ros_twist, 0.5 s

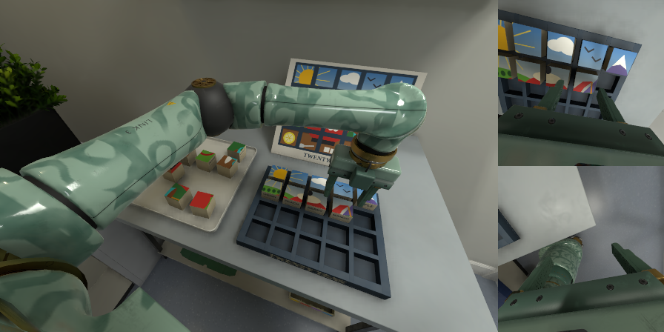R 350 -292 79, 0 0 -100, 0 -100 0, 110. L 530 -16 89, 0 0 -100, 15 -99 0, 63. Base. Head 30 45. Camera 193 40 449, 61 35 -71, 50 -87 0

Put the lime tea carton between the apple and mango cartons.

right_twist: {linear: {x: 0.000, y: 0.000, z: 0.000}, angular: {x: 0.00, y: 0.00, z: 0.00}}
right_gripper: {position: 0.110}
left_twist: {linear: {x: -0.050, y: 0.238, z: 0.017}, angular: {x: 0.00, y: 0.00, z: -0.60}}
left_gripper: {position: 0.062}
cmd_vel: {linear: {x: 0.000, y: 0.000}, angular: {z: 0.000}}
head: {pan: 0.00, tilt: 0.00}
